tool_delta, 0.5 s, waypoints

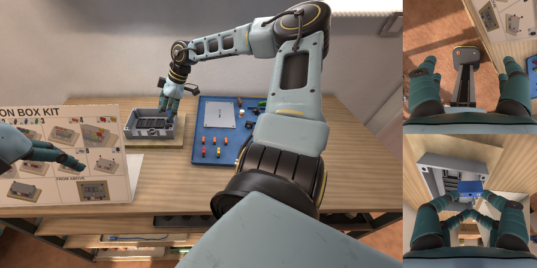R -133 408 522, -40 91 -8, 18 -1 -98, 36, tips 19 -26 130, 19 27 131, -19 5 124, -19 -5 124. L -279 278 144, 0 100 0, 51 0 86, 112, tips 19 66 131, 19 -66 131, -19 -66 131, -19 66 131. Base. Head -59 45. Camera 544, 0 71 70, 100 0 0

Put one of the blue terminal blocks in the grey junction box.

R437440552509496518485t500534485i500448464m500475482r500525482 L500500500500500500500 B500500500
